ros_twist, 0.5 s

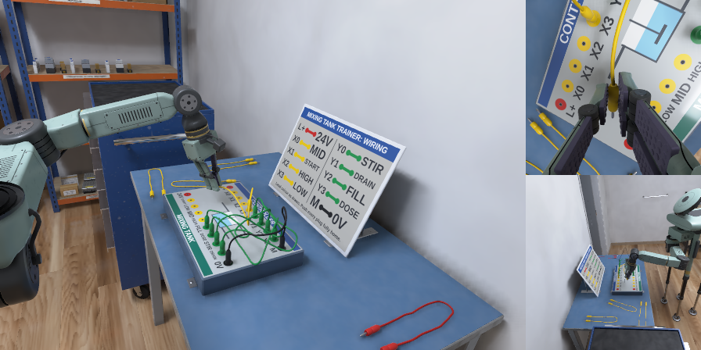R 757 161 122, 23 -17 -96, -97 -11 -21, 11. Base. Camera 219 -511 560, 67 61 -43, 69 -72 6

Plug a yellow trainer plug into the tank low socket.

twist: {linear: {x: -0.059, y: 0.054, z: 0.019}, angular: {x: -1.09, y: -0.37, z: 0.38}}
gripper: {position: 0.000}
cmd_vel: {linear: {x: 0.000, y: 0.000}, angular: {z: 0.000}}
